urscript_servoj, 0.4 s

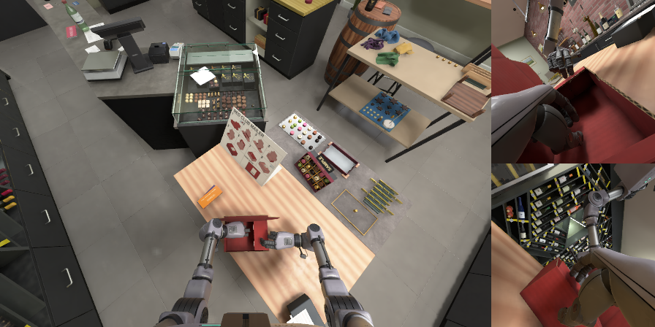R joints -10 10 63 93 -87 -145, 204 -111 947, 22 68 -70, -22 73 65, 57, tips 15 12 125, 24 85 125, 5 83 126, -11 40 66, -27 38 60. L joints -11 -10 72 48 -67 -109, 234 17 902, 2 -28 -96, -9 95 -28, 16, tips 16 -32 124, 22 -64 125, 5 -63 125, -11 -40 66, -27 -38 60. Torso joints 796. Base. Head 0 66. Camera 220 0 1886, 41 0 -91, 0 -100 0
servoj([-0.1820, 0.1787, 1.0987, 1.6207, -1.5143, -2.5338]) # right
rq_move(103) # right
set_thumb([0.015, 0.012, 0.125]) # right
set_index([0.024, 0.085, 0.125]) # right
set_middle([0.005, 0.083, 0.126]) # right
set_ring([-0.011, 0.040, 0.066]) # right
set_little([-0.027, 0.038, 0.060]) # right
servoj([-0.1975, -0.1789, 1.2639, 0.8416, -1.1725, -1.9024]) # left
rq_move(212) # left
set_thumb([0.016, -0.032, 0.124]) # left
set_index([0.022, -0.064, 0.125]) # left
set_middle([0.005, -0.063, 0.125]) # left
set_ring([-0.011, -0.040, 0.066]) # left
set_little([-0.027, -0.038, 0.060]) # left
set_torso([0.796])
set_base([0.000, 0.000, 0.0000])
set_head([0.0006, 1.1527])

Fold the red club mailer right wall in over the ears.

servoj([-0.2383, 0.1365, 1.2090, 1.5282, -1.4249, -2.4728]) # right
rq_move(149) # right
set_thumb([0.015, 0.016, 0.125]) # right
set_index([0.024, 0.084, 0.125]) # right
set_middle([0.005, 0.076, 0.125]) # right
servoj([-0.1796, -0.1681, 1.2137, 0.8723, -1.1530, -1.9396]) # left
rq_move(153) # left
set_thumb([0.010, -0.010, 0.126]) # left
set_index([0.022, -0.063, 0.125]) # left
set_little([-0.027, -0.037, 0.060]) # left
set_torso([0.795])
set_base([0.000, 0.000, -0.0005])
set_head([-0.0006, 1.1528])
